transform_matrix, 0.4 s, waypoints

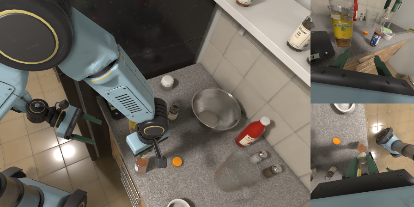R 229 -570 204, -1 1 -100, -76 64 1, 27. L 283 -363 91, 12 -93 -34, -99 -13 0, 74. Camera -10 -595 817, 57 6 -82, 28 -95 12
right matrix: -0.645 -0.764 -0.005 0.229 -0.764 0.645 0.009 -0.570 -0.004 0.010 -1.000 0.204; gripper: 0.027
left matrix: 0.043 -0.992 0.119 0.283 -0.334 -0.126 -0.934 -0.363 0.942 0.001 -0.336 0.091; gripper: 0.074

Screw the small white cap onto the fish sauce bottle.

right matrix: -0.645 -0.764 -0.007 0.229 -0.764 0.645 0.010 -0.570 -0.003 0.012 -1.000 0.198; gripper: 0.000
left matrix: 0.044 -0.992 0.119 0.283 -0.334 -0.127 -0.934 -0.364 0.941 0.001 -0.337 0.090
